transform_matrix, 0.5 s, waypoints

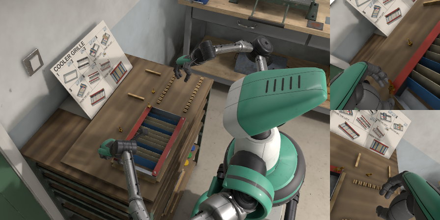R 432 -263 191, -1 0 -100, 94 -35 -1, 22, tips 15 28 125, 24 65 125, 6 65 125, -10 40 66, -22 39 60. L 545 170 78, 0 1 -100, -94 35 0, 32, tips 15 -23 124, 24 -70 125, 6 -70 125, -10 -40 66, -21 -39 59. Base. Camera 121 662 1080, 26 -61 -75, -91 -40 1
right matrix: 0.346 0.938 -0.011 0.432 0.938 -0.346 -0.004 -0.263 -0.007 -0.009 -1.000 0.191; gripper: 0.022; thumb: 0.015 0.028 0.125; index: 0.024 0.065 0.125; middle: 0.006 0.065 0.125; ring: -0.010 0.040 0.066; little: -0.022 0.039 0.060
left matrix: -0.352 -0.936 0.003 0.545 -0.936 0.352 0.006 0.170 -0.007 -0.001 -1.000 0.078; gripper: 0.032; thumb: 0.015 -0.023 0.124; index: 0.024 -0.070 0.125; middle: 0.006 -0.070 0.125; ring: -0.010 -0.040 0.066; little: -0.021 -0.039 0.059
base: 0.000 0.000 0.000

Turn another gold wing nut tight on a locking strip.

right middle: 0.007 0.065 0.125; little: -0.021 0.039 0.060
left matrix: -0.352 -0.936 -0.005 0.518 -0.936 0.352 0.003 0.144 -0.001 0.006 -1.000 0.080
